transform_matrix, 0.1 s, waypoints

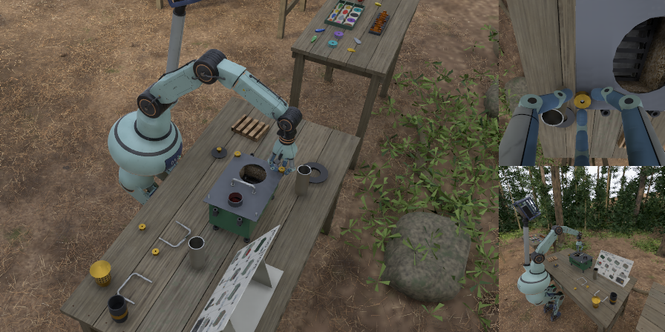R 560 -29 194, -1 -1 -100, -89 46 0, 34, tips 0 -25 146, 22 12 146, -22 13 146. Base. Camera 955 -1329 1575, -27 65 -71, 90 42 5
matrix: -0.463 -0.886 -0.009 0.560 -0.886 0.463 -0.011 -0.029 0.014 0.003 -1.000 0.194; gripper: 0.034; thumb: 0.000 -0.025 0.146; index: 0.022 0.012 0.146; middle: -0.022 0.013 0.146
base: 0.000 0.000 0.000

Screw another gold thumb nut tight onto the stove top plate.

matrix: -0.251 -0.968 0.000 0.560 -0.968 0.251 -0.008 -0.029 0.008 -0.002 -1.000 0.195; gripper: 0.033
